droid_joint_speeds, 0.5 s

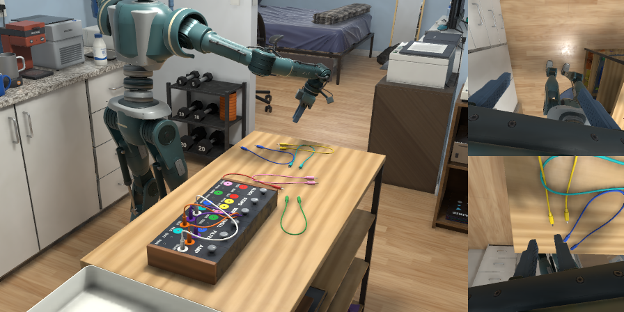R joints 35 75 -48 69 99 -93 42, 348 -523 918, -24 34 -91, -80 -60 -1, 27. L joints -21 126 52 116 -48 96 -129, 331 251 1273, 0 0 -100, 0 -100 0, 110. Torso joints 483. Base. Camera -1278 -1644 1621, 68 61 -41, 67 -74 1

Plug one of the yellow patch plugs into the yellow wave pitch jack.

[-0.01, -0.01, 0.01, -0.04, 0.13, -0.11, 0.07, 0.75, 0.00, 0.00, 0.00, 0.00, 0.00, 0.00, 0.00, 0.00, 0.000, 0.000, 0.000, 0.000]
